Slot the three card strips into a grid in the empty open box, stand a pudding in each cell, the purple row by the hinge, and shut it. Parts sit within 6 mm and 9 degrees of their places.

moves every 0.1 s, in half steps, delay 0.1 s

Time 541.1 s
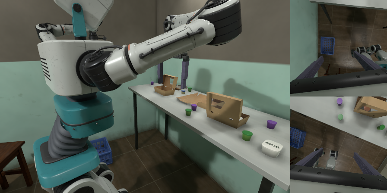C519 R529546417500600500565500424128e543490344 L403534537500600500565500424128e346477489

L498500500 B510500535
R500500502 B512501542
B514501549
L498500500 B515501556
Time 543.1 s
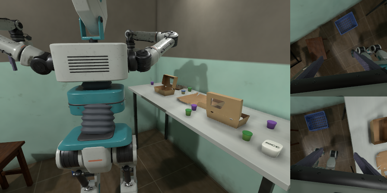C519 R470546528500600500599500512128e539490500 L300534488500600500599500513128e310478414

R502500500 B512500544
L502500500 B510500537
B509500530
L500500502 B506500522
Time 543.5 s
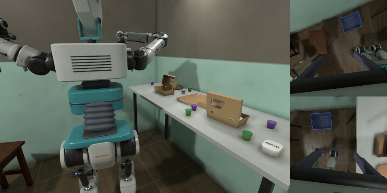C519 R454546537500600500596500526128e526490519 L291534473500600500596500526128e312478401

R502500500 B504500513
hold
B501500497
B503500490
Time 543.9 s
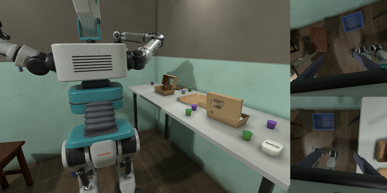C519 R448546540500600500595500531128e521490525 L289534469500600500595500531128e312477398

R500500500 L500500502 B506500483
B509500476
B511500469
R502500500 B513500462
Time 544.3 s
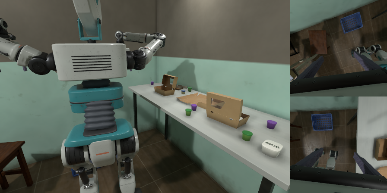C519 R453546541500600500597500526128e525490523 L290534478500600500597500526128e310477406

L502500502 B515499456
B517499450
B519499445
B520499440
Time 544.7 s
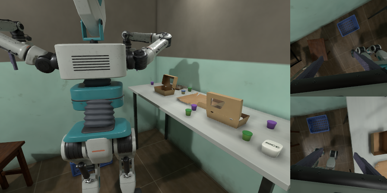C519 R466546544500600500599500513128e535490516 L297534504500600500599500513128e307477430

B522499435
R502500500 L500500502 B524498431
B525498427
B526498424
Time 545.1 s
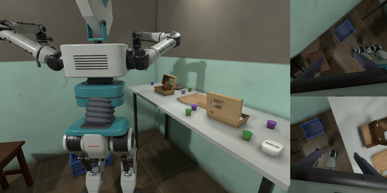C519 R486546545500600500600500493128e548490504 L312534539500600500600500493128e307477465

B526498422
B527498420
B528498418
B528498417
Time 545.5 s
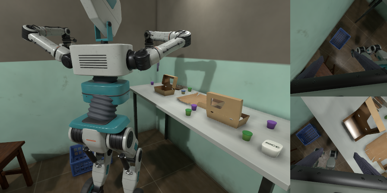C519 R510546541500600500595500470128e560490486 L339534577500600500595500470128e317477506

B528498418
B528498419
B527498420
B526498421
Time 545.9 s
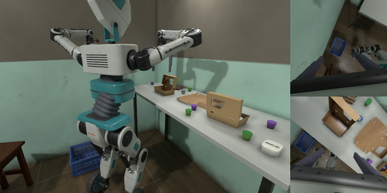C519 R533546531500600500584500446128e568490465 L377534609500600500584500446128e337477546

B526498423
B525498427
B524499431
B522499434
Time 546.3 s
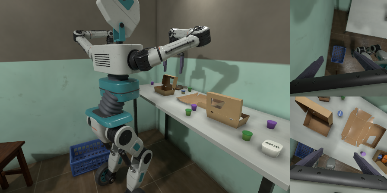C519 R552546516500600500569500428128e570490444 L418534628500600500569500428128e365477577

B521499439
B519499444
B517499450
B515499455
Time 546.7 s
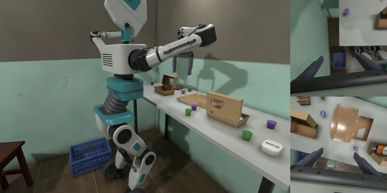C519 R564546501500600500554500416128e568490427 L454534637500600500554500416128e392477596

L498500498 B513499461
B511500468
R498500502 L498500500 B509500475
R498500502 B506500482
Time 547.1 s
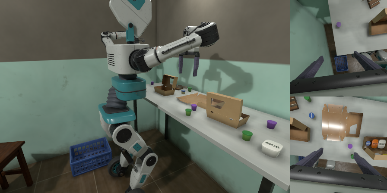C519 R570546490500600500544500410128e565490416 L478534639500600500544500410128e411477606

R500500502 L498500500 B504500489
hold
L498500500
hold
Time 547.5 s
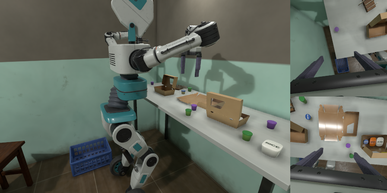C519 R572546487500600500540500408128e564490413 L485534639500600500540500408128e417477609

hold
hold
L513516486501512494500
L525530473505524487460
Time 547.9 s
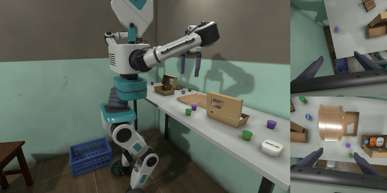C519 R571546488500600500540500408128e564490414 L485534639500600500540500409128e416477608

L529534468506530485460
L528534466504532483460
L531534468502534482500
L531534468502534482460
